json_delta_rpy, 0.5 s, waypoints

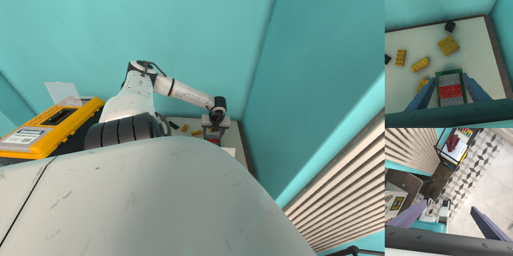R 344 -144 419, 0 0 -100, 0 -100 0, 128. L 371 609 68, 13 32 -94, 92 -39 0, 77. Base. Head 73 40. Camera 95 82 607, 22 74 -64, 96 -29 0

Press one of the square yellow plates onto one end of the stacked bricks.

{"right": {"position": {"x": -0.3, "y": -0.5, "z": -0.2}}, "left": {"position": {"x": -87.2, "y": 6.4, "z": 32.5}, "rotation": {"roll": -4.8, "pitch": 1.8, "yaw": 8.8}}, "base": {"forward": -0.1, "left": 0.0, "turn_left": 0.0}}
